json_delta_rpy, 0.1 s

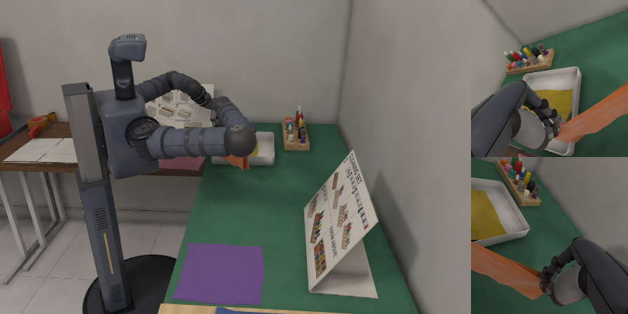R 466 -124 198, 2 11 -99, 100 9 3, 0, tips 15 35 123, 23 46 124, 6 52 122, -10 43 56, -22 42 51. L 453 74 197, 3 -10 -99, -100 -8 -2, 0, tips 16 -32 123, 24 -44 124, 6 -42 123, -10 -43 56, -22 -42 51. Base. Camera -164 -1378 842, 38 81 -45, 90 -43 -1

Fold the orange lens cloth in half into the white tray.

{"right": {"position": {"x": 3.3, "y": 9.5, "z": 0.8}, "rotation": {"roll": 0.0, "pitch": 0.1, "yaw": -1.4}}, "left": {"position": {"x": 8.2, "y": 9.3, "z": 1.1}, "rotation": {"roll": 0.0, "pitch": 0.0, "yaw": -1.5}}}
